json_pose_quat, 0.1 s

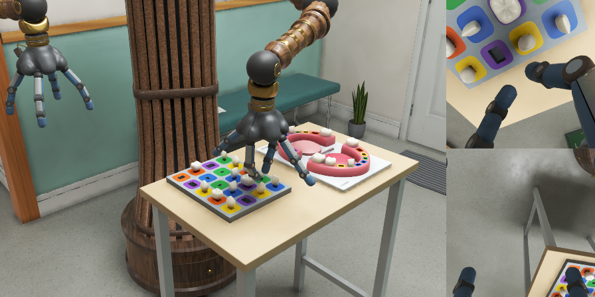R 557 -378 231, 0 0 -100, 0 100 0, 195, tips 0 -110 179, 109 0 179, 0 109 179, -109 0 179. L 803 190 103, 0 0 -100, -74 67 0, 22, tips 0 21 179, 146 0 158, 0 -21 178, -141 0 162. Base. Camera 1859 -44 689, -89 11 -43, 13 99 -2
{"right": {"position": [0.557, -0.378, 0.231], "rotation": [0.001, 0.000, -1.000, 0.000], "gripper": 0.195, "thumb": [0.000, -0.110, 0.179], "index": [0.109, 0.000, 0.179], "middle": [0.000, 0.109, 0.179], "ring": [-0.109, 0.000, 0.179]}, "left": {"position": [0.803, 0.190, 0.103], "rotation": [0.002, 0.406, -0.914, 0.000], "gripper": 0.022, "thumb": [0.000, 0.021, 0.179], "index": [0.146, 0.000, 0.158], "middle": [0.000, -0.021, 0.178], "ring": [-0.141, 0.000, 0.162]}, "base": [0.000, 0.000, 0.000]}

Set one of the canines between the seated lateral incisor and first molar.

{"left": {"position": [0.819, 0.145, 0.101], "rotation": [0.003, 0.357, -0.934, -0.001], "index": [0.146, 0.000, 0.157], "middle": [0.000, -0.020, 0.179], "ring": [-0.146, 0.000, 0.157]}}
